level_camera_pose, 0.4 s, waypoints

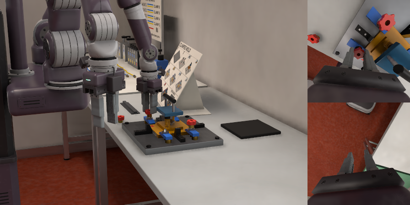R -121 341 1130, 0 100 -1, 67 0 75, 34. L -23 506 1813, 0 100 0, 71 0 -71, 31. Base. Camera 592, 0 26 97, 100 1 0
R470585533500600499567500575034 L494627703500600500571500429031 B500500500

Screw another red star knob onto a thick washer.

R470585532501600499567500575035 L494626703500600500546500411042
